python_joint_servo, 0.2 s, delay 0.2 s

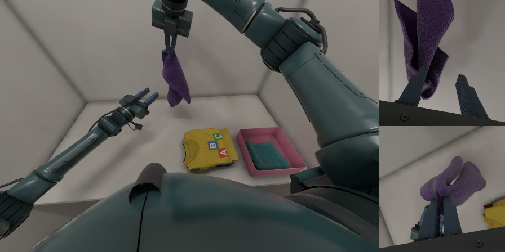R joints 98 17 -70 66 77 -94 68, 615 -74 1163, 36 14 -92, -30 -92 -25, 7. L joints 41 34 -57 92 16 6 35, 590 29 1009, 65 -75 11, 75 66 1, 45. Torso joints 411. Base. Head -14 50. Camera 104 -19 1335, 62 -16 -77, -24 -97 0
right.servo_j([1.710, 0.292, -1.214, 1.148, 1.343, -1.637, 1.182])
right.gripper.move(0.007)
left.servo_j([0.714, 0.594, -0.994, 1.608, 0.281, 0.098, 0.612])
left.gripper.move(0.045)
torso.move(0.411)
base.move(0.000, 0.000, 0.000)
head.move(-0.245, 0.873)

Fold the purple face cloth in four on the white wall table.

right.servo_j([1.710, 0.293, -1.214, 1.151, 1.344, -1.636, 1.179])
right.gripper.move(0.005)
left.servo_j([0.896, 0.543, -1.155, 1.426, 0.300, 0.227, 0.701])
left.gripper.move(0.042)
